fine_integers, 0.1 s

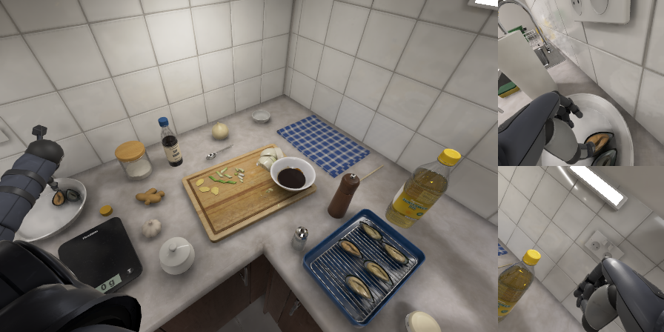R 585 -328 317, 40 -8 -91, 89 -20 40, 0, tips 21 44 80, 17 48 125, 6 44 74, -10 40 66, -22 39 60. L 258 803 74, 18 26 -95, 78 -63 -3, 30, tips 15 -16 125, 15 -78 125, 6 -43 74, -10 -40 66, -22 -39 59. Base. Head 25 46. Camera 122 34 650, 63 29 -72, 42 -91 0
58477,-32811,31715,21778,17542,3759,0,2069,4407,8019,1709,4833,12470,622,4378,7426,-983,4017,6615,-2185,3912,6000,25775,80287,7400,-26664,-12636,-4146,2973,1543,-1584,12452,1504,-7782,12549,616,-4332,7415,-1002,-4027,6564,-2167,-3896,5939,0,0,0,4376,8018

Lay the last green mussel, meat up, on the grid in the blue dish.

58553,-32807,31680,21784,17546,3753,0,2065,4418,8020,1687,4761,12477,602,4360,7482,-950,4011,6626,-2197,3868,6008,26479,80692,4924,-26256,-13367,-3982,3024,1550,-1524,12452,1504,-7827,12550,640,-4334,7411,-1002,-4027,6547,-2110,-3902,5876,-9,3,-1,4358,8015
